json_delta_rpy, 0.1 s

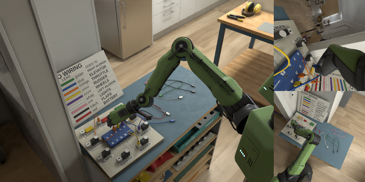R 563 -433 1001, 40 -50 -77, 88 45 16, 1, tips 16 35 124, 16 59 125, 7 45 63, -10 43 56. Base. Camera 617 425 1941, -17 -74 -66, -97 26 -4

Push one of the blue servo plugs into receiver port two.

{"arm": {"position": {"x": 2.4, "y": -1.9, "z": -4.3}, "rotation": {"roll": -2.2, "pitch": 1.1, "yaw": 0.6}}}
